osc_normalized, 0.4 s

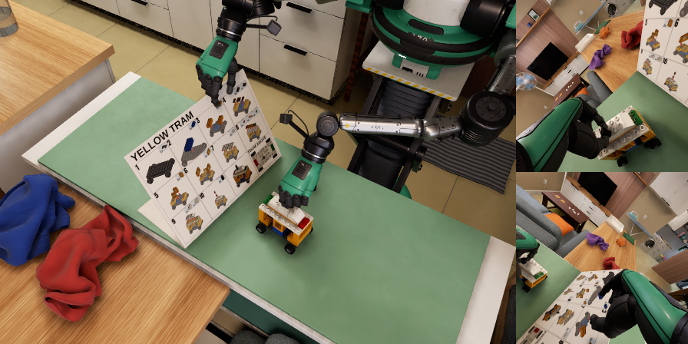R 500 -337 334, 0 0 -100, 100 0 0, 23, tips 15 20 124, 15 73 126, 7 44 74, -10 40 66, -21 39 60. L 567 -98 152, 2 3 -100, -99 11 -1, 2, tips 11 -35 124, 18 -58 126, 7 -45 63, -10 -43 56, -22 -42 51. Base. Camera 1112 146 1017, -53 -33 -78, -53 85 0

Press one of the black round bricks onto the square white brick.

[0.000, 0.000, 0.000, 0.000, 0.000, 0.000, 0.51, 0.000, 0.000, 0.000, 0.000, 0.000, 0.000, 0.000, 0.000, 0.000, 0.000, 0.000, 0.000, 0.000, 0.000, 0.000, 0.005, 0.016, -0.001, -0.198, 0.023, -0.004, 1.00, 0.019, 0.002, -0.007, 0.001, -0.006, 0.003, 0.000, 0.000, 0.000, 0.000, 0.000, 0.000, 0.000, 0.000, 0.000, 0.000, 0.000, 0.000]
